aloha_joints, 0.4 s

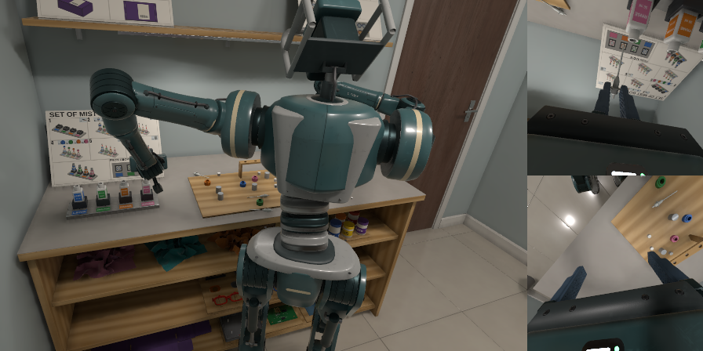R joints 92 14 -81 96 -87 100 -98, 417 3 256, 0 0 -100, 0 100 0, 110. L joints 62 139 -125 131 -72 -43 156, 188 573 183, 82 49 -29, -51 86 0, 17. Torso joints 442. Base. Camera -767 36 663, 89 11 -44, 17 -98 8
[1.075, 2.419, -2.187, 2.292, -1.254, -0.753, 2.719, 0.15, 1.611, 0.250, -1.405, 1.671, -1.514, 1.741, -1.713, 1.00, 0.442, 0.000, 0.000, 0.000]

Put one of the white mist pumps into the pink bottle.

[1.077, 2.382, -2.187, 2.235, -1.268, -0.761, 2.755, 0.13, 1.612, 0.249, -1.405, 1.670, -1.513, 1.742, -1.713, 1.00, 0.441, 0.000, 0.000, 0.000]
